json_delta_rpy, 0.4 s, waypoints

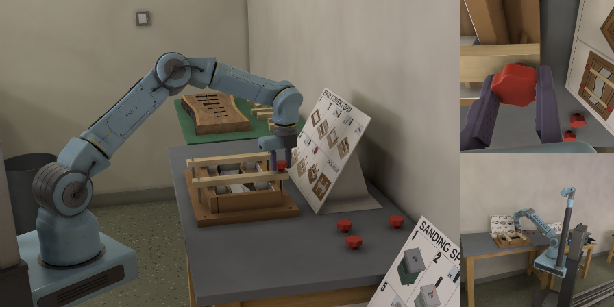R 668 -173 114, 0 -1 -100, 92 -39 0, 32. Base. Camera -559 -1313 693, 63 71 -31, 74 -67 -5

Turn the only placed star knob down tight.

{"arm": {"position": {"x": -5.5, "y": -6.2, "z": 0.0}, "rotation": {"roll": 0.0, "pitch": 0.0, "yaw": -27.2}, "grip": 0.00}, "base": {"forward": 0.1, "left": 0.2, "turn_left": 0.0}}
